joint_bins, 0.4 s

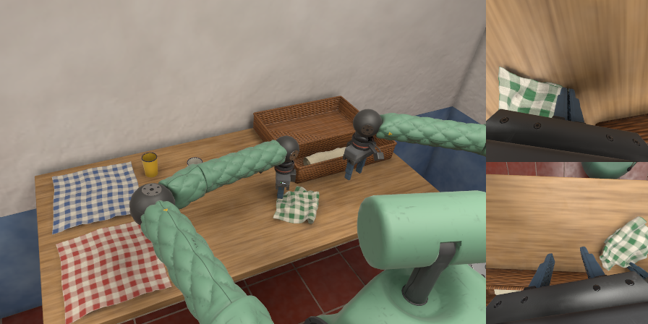R joints 113 76 -109 125 -85 89 -142, 599 -419 123, 0 0 -100, -17 99 0, 50. L joints 89 9 -94 92 88 -85 -40, 716 -200 14, 0 0 -100, 84 -55 0, 2. Torso joints 536. Base. Camera -130 466 1019, 67 -40 -63, -48 -87 4

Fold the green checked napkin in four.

128 128 128 128 128 128 128 116 129 128 129 128 129 126 128 9 128 128 128 128
